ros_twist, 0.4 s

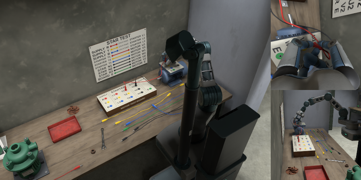R 698 -275 936, 51 8 -85, 57 -77 28, 0, tips 0 -24 157, 25 0 161, 0 -23 98, 4 0 143. Base. Camera -532 624 2006, 67 -32 -67, -49 -87 -7

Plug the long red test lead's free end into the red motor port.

twist: {linear: {x: 0.001, y: -0.002, z: -0.004}, angular: {x: -0.01, y: -0.01, z: 0.13}}
gripper: {position: 0.000}
thumb: {thumb_x: 0.000, thumb_y: 0.000, thumb_z: 0.000}
index: {index_x: 0.000, index_y: 0.000, index_z: 0.000}
middle: {middle_x: 0.000, middle_y: 0.000, middle_z: 0.000}
ring: {ring_x: 0.000, ring_y: 0.000, ring_z: 0.000}
cmd_vel: {linear: {x: 0.000, y: 0.000}, angular: {z: 0.000}}
